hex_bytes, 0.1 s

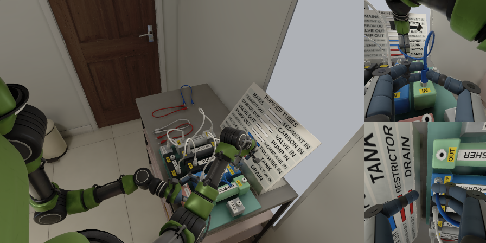R 281 780 546, 13 99 6, -88 14 -46, 23, tips 0 -21 130, 12 19 130, -12 20 131. L 86 754 404, 98 2 18, 17 7 -98, 4, tips 0 10 125, 12 -11 131, -12 -12 132. Base. Camera 1757, 1 70 72, 100 -1 0

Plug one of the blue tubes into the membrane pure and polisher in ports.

80480D84F800800800D2C8008008008008008008007F47F7800800800800800800FFF800800800800800800800800800800800800
